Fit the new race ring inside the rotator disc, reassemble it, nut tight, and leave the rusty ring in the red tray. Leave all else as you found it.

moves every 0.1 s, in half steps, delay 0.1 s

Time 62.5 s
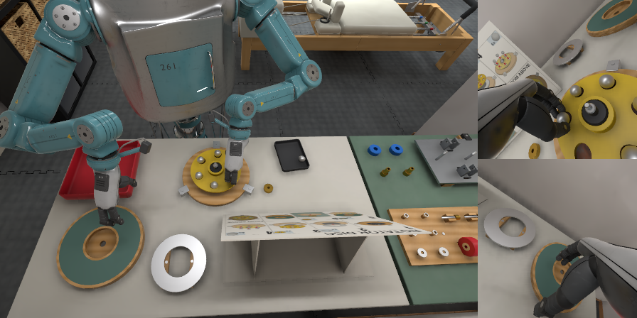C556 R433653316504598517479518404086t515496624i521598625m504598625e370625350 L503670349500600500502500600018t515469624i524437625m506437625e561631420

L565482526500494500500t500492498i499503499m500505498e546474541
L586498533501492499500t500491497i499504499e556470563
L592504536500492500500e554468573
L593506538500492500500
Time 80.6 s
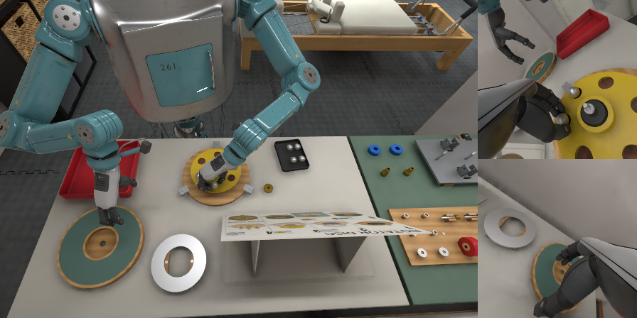C556 R433653316504598517479518404086t515496624i521598625m504598625e370625350 L489672341500600500590500543023t515472625i524435626m506434626e555625406

Lt500498499i500502499m500502499
Lt500494498i499502499m500502498
Lt501490497i499504499m500504498
L503500500500494500500i499504499
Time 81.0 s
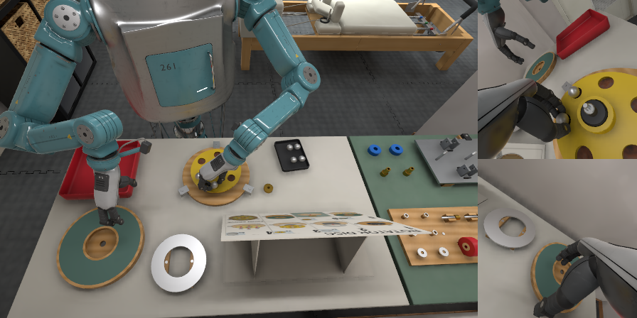C556 R433653316504598517479518404086t515496624i521598625m504598625e370625350 L489672341500600500590500543019t515470624i524437625m506436625e555625406

L517500500500468500500i499505499
L532500505500440500500m500505498
L538498510500426500500t500491498
L535498516500424500500
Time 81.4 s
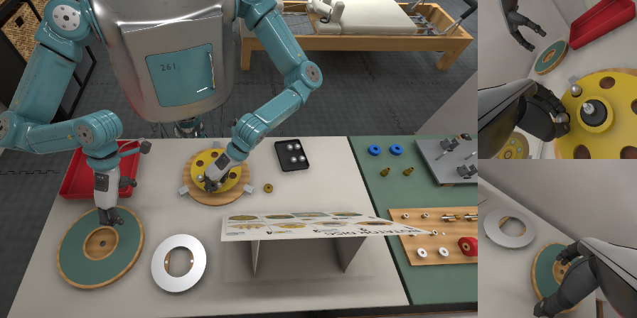C556 R433653316504598517479518404086t515496624i521598625m504598625e370625350 L493672342500600500574500567018t515469624i524438625m506436625e558626410

L532498519501424501500
L532500522501424501500e501526535
L531500526500422500500
L527498527499426499500
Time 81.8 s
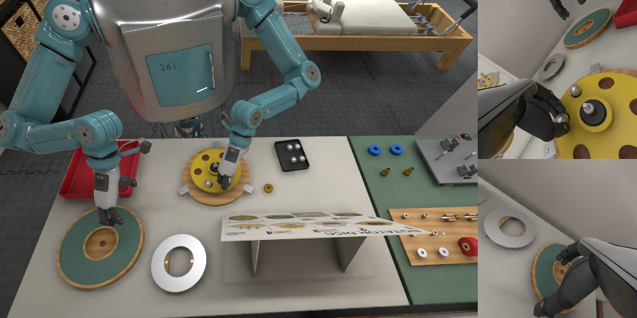C556 R433653316504598517479518404086t515496624i521598625m504598625e370625350 L500672346500600500529500596018t515469624i523438625m506436625e560631419

L525480523500452500500
L530462519500478500500
L555472525500492500500
L580492533500492500500
